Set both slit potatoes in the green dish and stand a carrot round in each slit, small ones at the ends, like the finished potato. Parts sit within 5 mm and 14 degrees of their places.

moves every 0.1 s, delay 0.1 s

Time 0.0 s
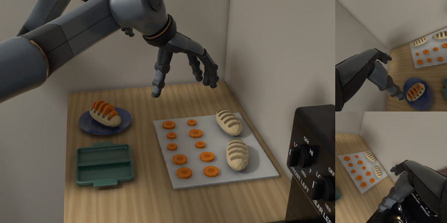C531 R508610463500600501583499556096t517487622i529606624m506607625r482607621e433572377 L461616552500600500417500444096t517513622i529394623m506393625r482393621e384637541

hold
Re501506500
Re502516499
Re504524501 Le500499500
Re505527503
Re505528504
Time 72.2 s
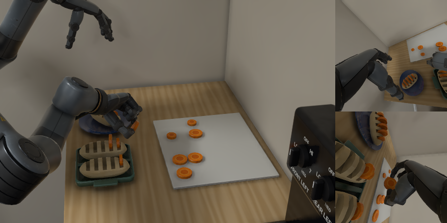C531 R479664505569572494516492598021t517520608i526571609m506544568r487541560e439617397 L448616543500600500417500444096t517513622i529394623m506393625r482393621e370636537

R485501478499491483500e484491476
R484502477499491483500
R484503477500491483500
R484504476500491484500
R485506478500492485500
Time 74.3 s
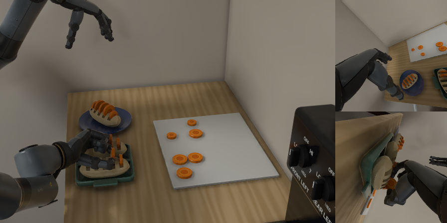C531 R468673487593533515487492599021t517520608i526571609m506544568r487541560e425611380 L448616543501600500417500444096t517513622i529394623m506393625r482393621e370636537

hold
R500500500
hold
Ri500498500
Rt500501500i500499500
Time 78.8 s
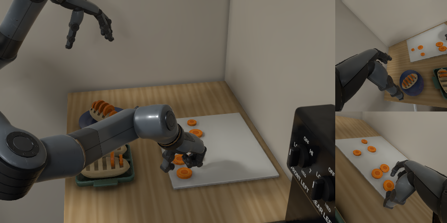C531 R511679484488598518587502549030t517515608i527578609m506544575r487540566e440612394 L448616543501600500417500444096t517513622i529394623m506393625r482393621e370636537

hold
R500500500500500500500
hold
hold
R499506501
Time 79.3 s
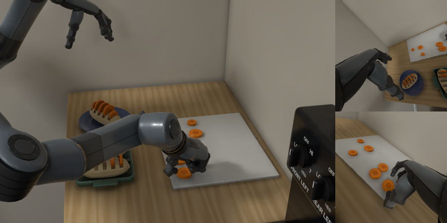C531 R513681484487597521588502547030t517515608i527578609m506544575r487540566e440613395 L448616543501600500417500444096t517513622i529394623m506393625r482393621e370636537

R499512501
R500512501
R500509500500500499500t501503500i500498500
R500506500t500508500i499492500
R500504500t500512500i499488500
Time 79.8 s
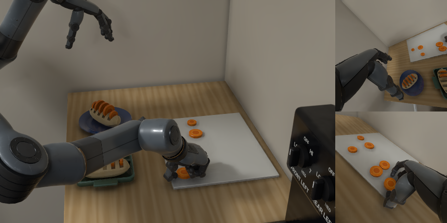C531 R513685484487597521588502547030t517515608i527578609m506544575r487540566e439616397 L448616543500600500417500444096t517513622i529394623m506393625r482393621e370636537

Rt500511500i499488500
Rt500499500i500499499
Rt501500499i500499498m500500497r500500498
Rr500500497
R499503499t501502500i500496499m500500497r500500497
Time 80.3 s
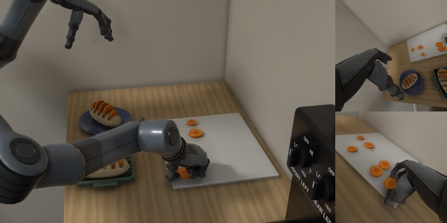C531 R513686484488597521589501547021t517520608i526571610m506544575r487540566e439616397 L447616543501600500417501444096t517513622i529394623m506393625r482393621e370636537

Rm500500497r500500497
R499501499
R499495500499500500500m500500497r500501498
R499484500498499499500e504489494
R498467501496496497500
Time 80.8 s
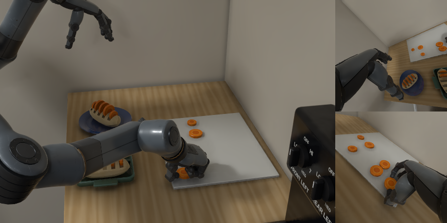C531 R513686484488597520588501547021t517520608i526571609m506544569r487540562e439616397 L448616543500600500417500444096t517513622i529394623m506393625r482393621e370636537

R495457502493494496500t500502499m500500499r500501498
R490460504491492493500
R485470506489490491500
R481480508489489491500
R480487509489489491500
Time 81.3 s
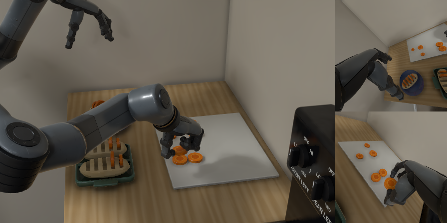C531 R510669485496600508583499555021t517520608i526571609m506544567r487542559e442606392 L448616543501600500417500444096t517513622i529394623m506393625r482393621e370636537

R479491509489489490500
R478492509490489489500
R477494509491488489500
R477496509491488489500
R477497509491489488500
